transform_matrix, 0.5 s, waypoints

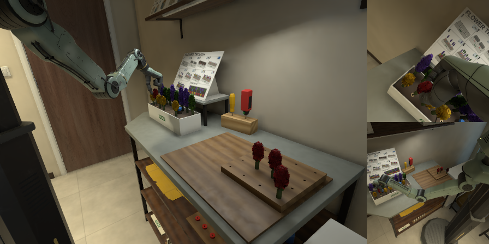R 812 -35 196, 0 0 -100, 84 -55 0, 21, tips 21 28 149, 20 82 150, 8 54 76, -13 52 67. Base. Camera -368 -574 446, 89 27 -35, 26 -96 -8
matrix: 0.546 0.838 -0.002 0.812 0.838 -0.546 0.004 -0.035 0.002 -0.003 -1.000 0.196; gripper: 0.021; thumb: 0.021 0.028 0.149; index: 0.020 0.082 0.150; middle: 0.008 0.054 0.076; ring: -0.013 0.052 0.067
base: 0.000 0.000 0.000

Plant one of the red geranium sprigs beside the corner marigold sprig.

matrix: 0.546 0.838 -0.001 0.812 0.838 -0.546 0.003 -0.035 0.002 -0.003 -1.000 0.186; gripper: 0.006; thumb: 0.022 0.041 0.146; index: 0.022 0.070 0.147
